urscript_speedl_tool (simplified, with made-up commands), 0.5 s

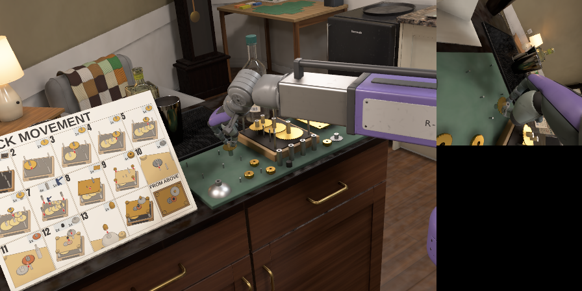R -32 524 1056, 21 93 31, -78 -3 62, 0, tips 16 41 122, 15 64 122, 7 35 80, -8 30 70, -18 31 63. Base. Camera 599, -5 45 89, 99 12 0

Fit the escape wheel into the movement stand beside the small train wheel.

speedl(in_tool([0.004, -0.001, -0.006, -0.01, -0.44, -0.01]), a=5)
rq_move(255)
set_thumb([0.000, 0.000, 0.000])
set_index([0.000, 0.000, 0.000])
set_middle([0.000, 0.000, 0.000])
set_ring([0.000, 0.000, 0.000])
set_little([0.000, 0.000, 0.000])
set_base([0.000, 0.000, 0.000])
